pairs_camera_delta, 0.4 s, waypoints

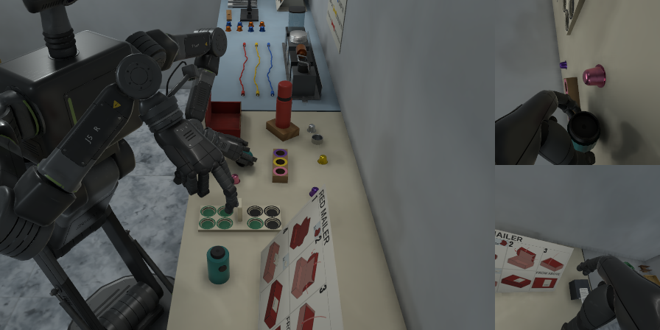R -76 46 790, -1 79 61, 83 35 -44, 96, tips 15 -12 123, 24 105 124, 6 106 125, -10 40 66, -22 39 59. L -16 -29 1572, 48 15 87, -78 -38 49, 66, tips 15 -7 124, 23 -87 125, 6 -87 126, -10 -40 66, -21 -39 60. Base. Camera 1778, 0 -79 -61

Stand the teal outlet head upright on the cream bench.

R: position x=+0 y=+0 z=+0 rotation rx=+0.1 ry=+0.0 rz=+0.0 thumb thumb_x=+0 thumb_y=+0 thumb_z=+0 index index_x=-1 index_y=+0 index_z=+0 middle middle_x=+0 middle_y=+0 middle_z=+0 ring ring_x=+0 ring_y=+0 ring_z=+0 little little_x=+0 little_y=+0 little_z=+0 | L: position x=-2 y=+3 z=+0 grip=-28 thumb thumb_x=+1 thumb_y=-24 thumb_z=-3 index index_x=-1 index_y=+14 index_z=-1 middle middle_x=+0 middle_y=+13 middle_z=-2 ring ring_x=+0 ring_y=-1 ring_z=-2 little little_x=+0 little_y=+0 little_z=-2 | base forward=+0 left=+0 turn_left=+0.0
